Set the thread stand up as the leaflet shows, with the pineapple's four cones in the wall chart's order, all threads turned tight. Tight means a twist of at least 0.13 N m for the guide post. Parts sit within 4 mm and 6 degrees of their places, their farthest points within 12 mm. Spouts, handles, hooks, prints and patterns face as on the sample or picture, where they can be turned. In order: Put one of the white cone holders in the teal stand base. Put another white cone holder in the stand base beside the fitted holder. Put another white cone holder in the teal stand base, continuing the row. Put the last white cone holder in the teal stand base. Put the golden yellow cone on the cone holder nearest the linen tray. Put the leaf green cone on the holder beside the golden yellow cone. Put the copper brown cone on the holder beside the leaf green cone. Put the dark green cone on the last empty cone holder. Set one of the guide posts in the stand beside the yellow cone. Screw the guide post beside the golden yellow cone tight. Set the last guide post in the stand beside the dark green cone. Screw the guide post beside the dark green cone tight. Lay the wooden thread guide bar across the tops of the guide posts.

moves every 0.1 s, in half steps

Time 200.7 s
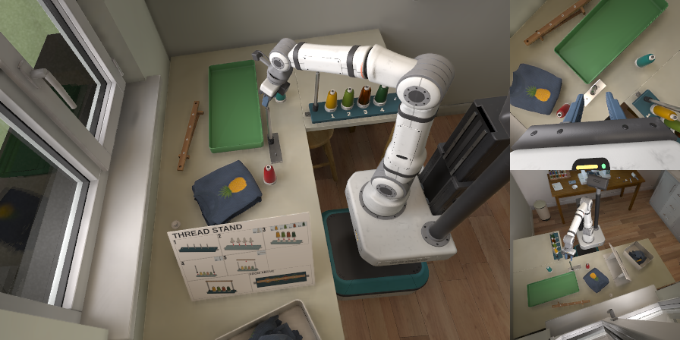C558 R486713447474595518558500582040e577640384

R490510494
R494506498500498502500
hold
hold
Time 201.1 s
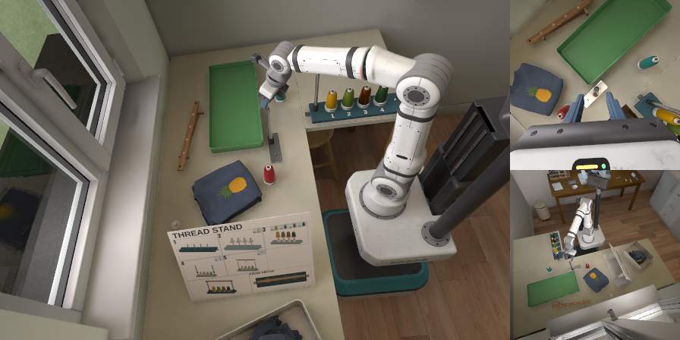C558 R485714446473595518556500583040e576640384

hold
hold
R498520500
R494542502
R490566506
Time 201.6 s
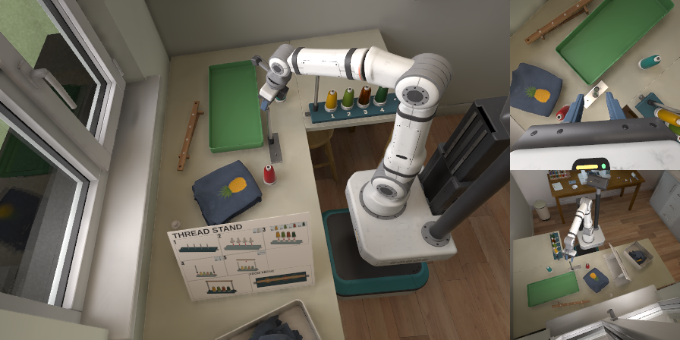C558 R484718446473595518556500583040e575640385

R490574508
R492568506
R494548504
R496528502
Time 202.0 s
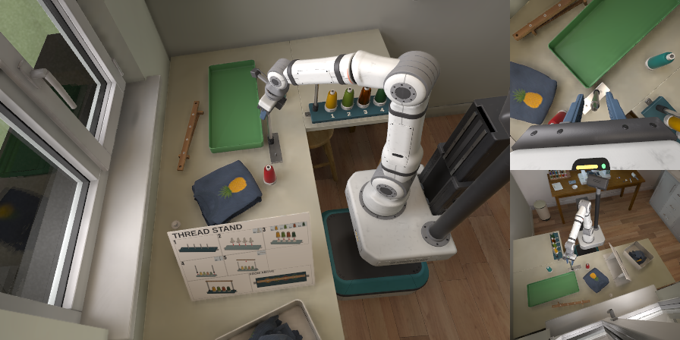C558 R483731448473595518557500582040e570641388

R498516502
hold
R500504500
hold
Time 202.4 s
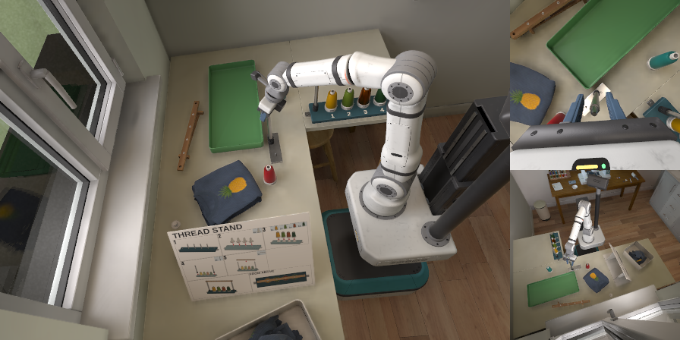C558 R482733448473595518557500582040e569641389

hold
hold
R500500500500500500468
hold
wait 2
